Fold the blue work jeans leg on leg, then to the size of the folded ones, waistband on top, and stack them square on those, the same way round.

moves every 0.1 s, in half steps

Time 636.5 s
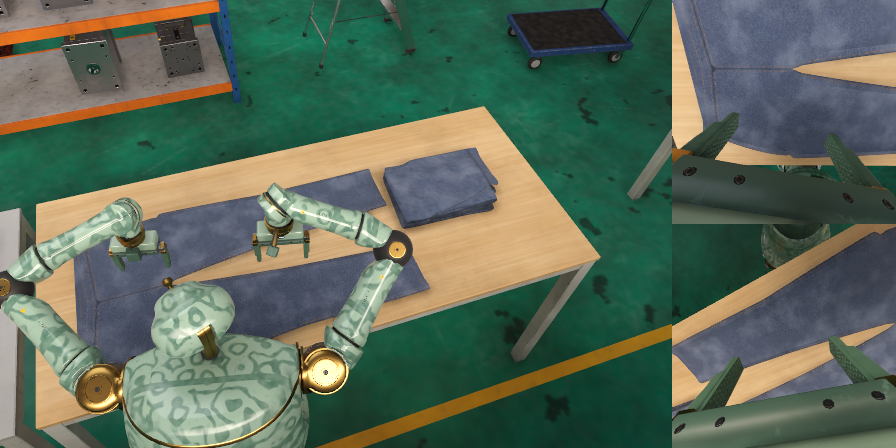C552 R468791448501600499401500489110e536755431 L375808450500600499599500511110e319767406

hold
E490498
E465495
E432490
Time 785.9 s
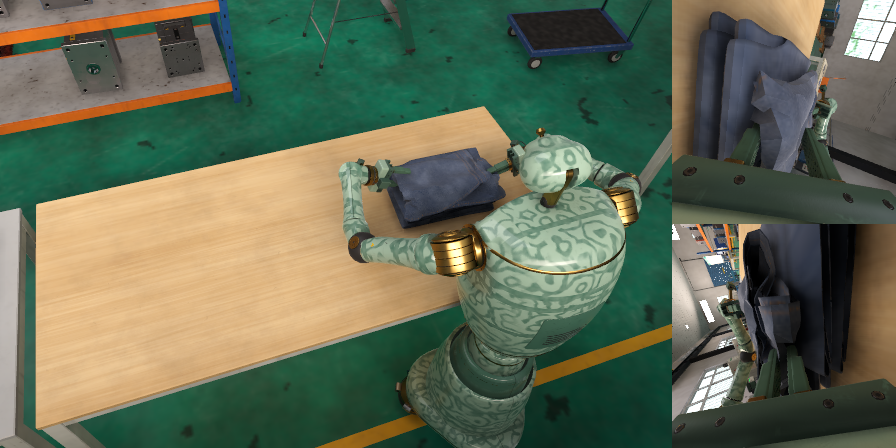C552 R636841574410534471532594511010e733812536 L566838566590534528532406510048e524820478

L492502529500498500500
L492502527
L496502515
L498502506
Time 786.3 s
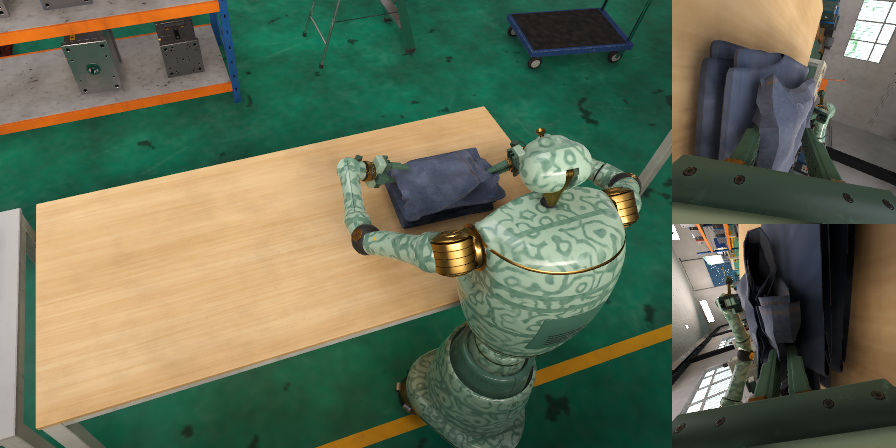C552 R636841574410534471532594511010e733812536 L564838572590534529532406511048e526818484

hold
hold
L494500513
L490500526500500500500
L490500526
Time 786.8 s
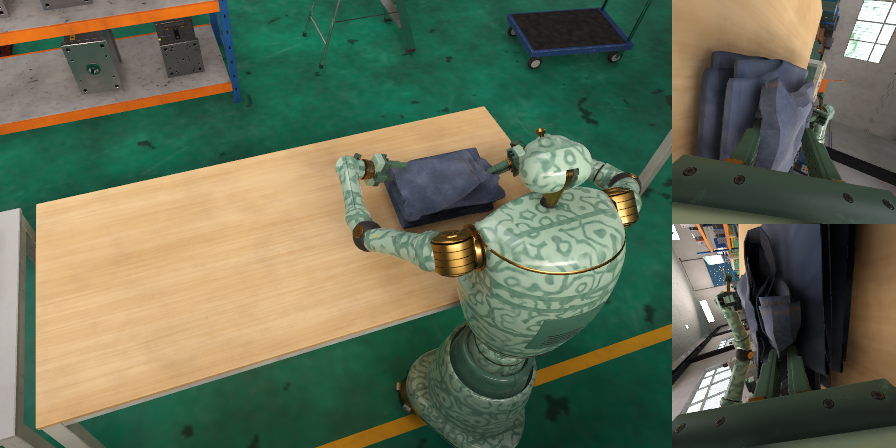C552 R636841574410534471532594511010e733812536 L563838574590534529532406511048e528816488

L493502517502500501486
L494506507
L495508503500498500484
L494512498
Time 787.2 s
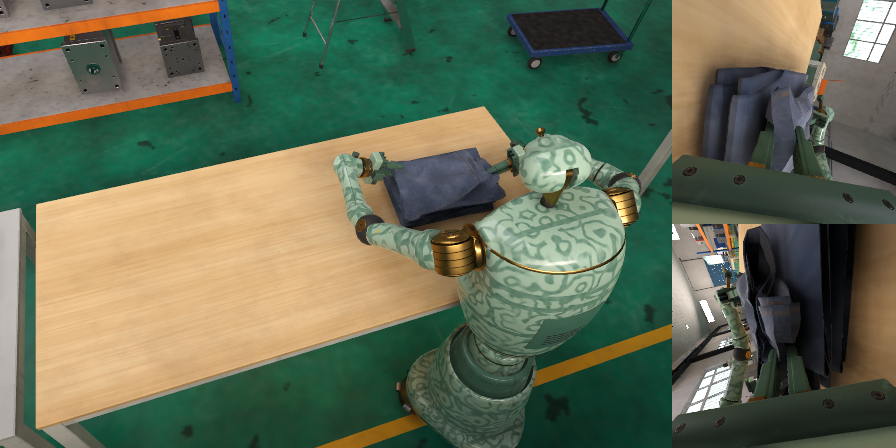C552 R636841574411534471532594511010e733812536 L562839577590534529532406511020e529815491

L495514496500500500490
L495512496500500500490
L496510499499500502493
L496506499501500502493
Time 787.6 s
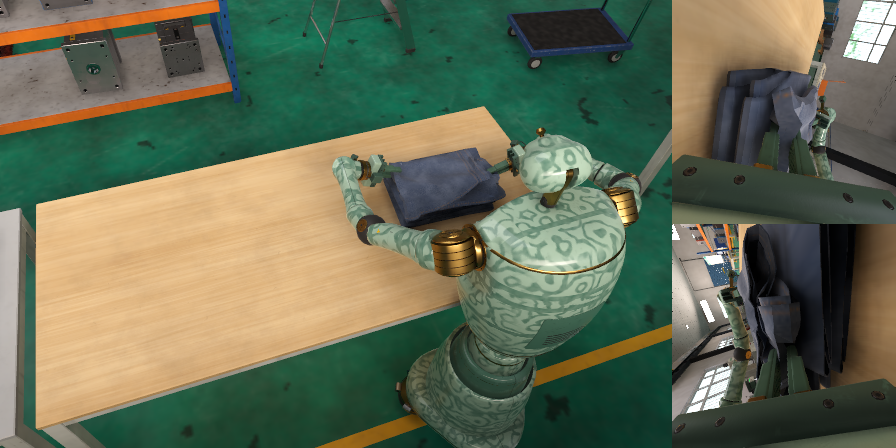C552 R636841574410534471532594511010e733812536 L561842577590534529532406511012e530815491

L497504497500500500494
L499504498500500500494
L498502499499500502494
hold
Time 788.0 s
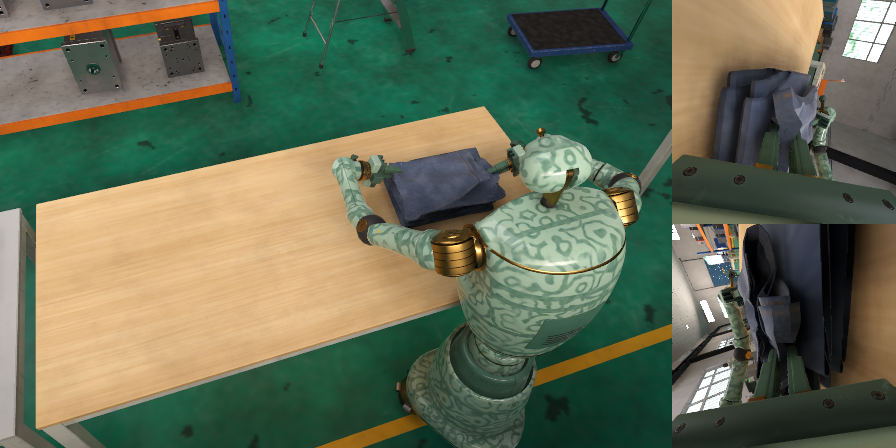C552 R636841574410534471532594511010e733812536 L561842577590533529532406510012e530815491

hold
hold
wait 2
R497492497500500500511
R495482496499500502532
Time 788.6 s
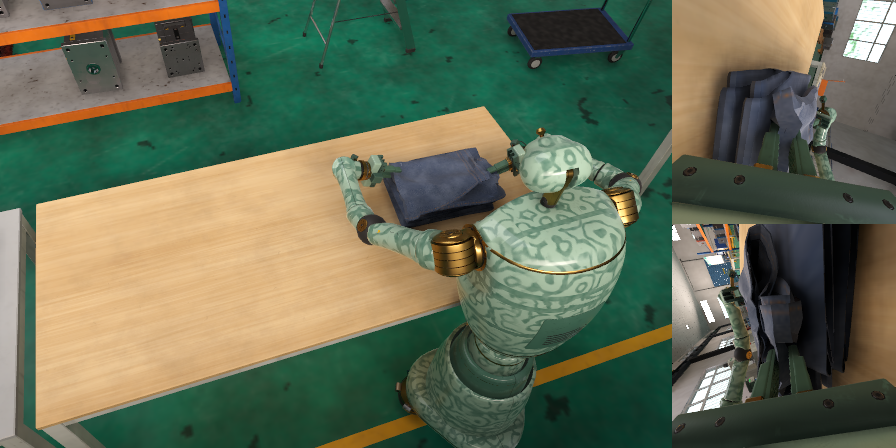C552 R636841574410534471532594510014e733812536 L561842577590533529532406510012e530815491

R492482498
R493488504499500502503
R490490512
R490494520
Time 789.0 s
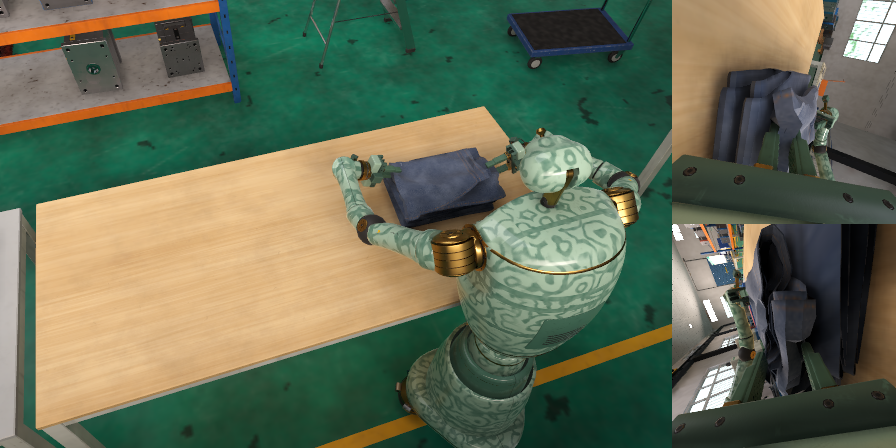C552 R635838575410532471531595510044e732812537 L561842577590533529532406510012e530815491

R489496526
R485498529
R487500530
R488500528
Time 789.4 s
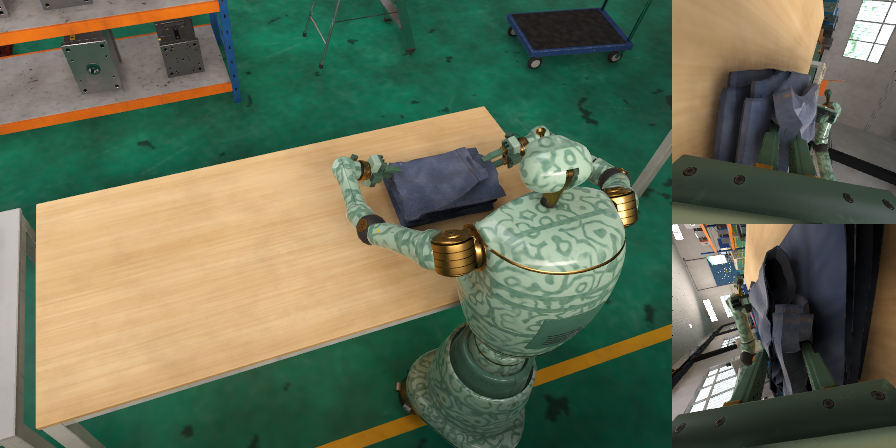C552 R632838582410532471531595510044e726812541 L561842577590533529532406510012e530815491

R489498524500500500500
R489498524
R492500523
R492500521
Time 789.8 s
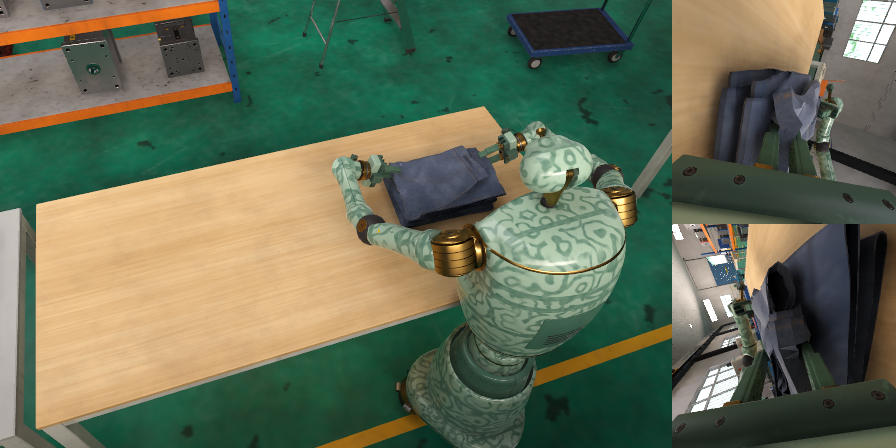C552 R630838587410532470531595510044e721811544 L561842577590533529532406510012e530815491

R495502511
R498500506
hold
hold
hold
